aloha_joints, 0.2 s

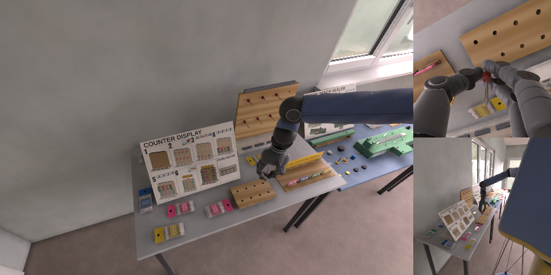R joints 91 56 -113 121 -71 -11 77, 596 -327 872, 0 0 -100, 25 97 0, 0, tips 0 -9 176, 15 8 177, -15 7 178. Torso joints 777. Base. Camera 137 -14 1596, 71 -5 -70, -8 -100 0
[1.594, 0.982, -1.967, 2.110, -1.236, -0.185, 1.343, 0.00, 0.000, -0.009, 0.176, 0.015, 0.008, 0.177, -0.015, 0.007, 0.178, 0.777, 0.000, 0.000, 0.000]

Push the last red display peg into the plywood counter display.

[1.552, 0.974, -1.972, 2.085, -1.206, -0.217, 1.322, 0.00, 0.000, -0.008, 0.176, 0.015, 0.007, 0.177, -0.015, 0.007, 0.178, 0.777, 0.000, 0.000, 0.000]
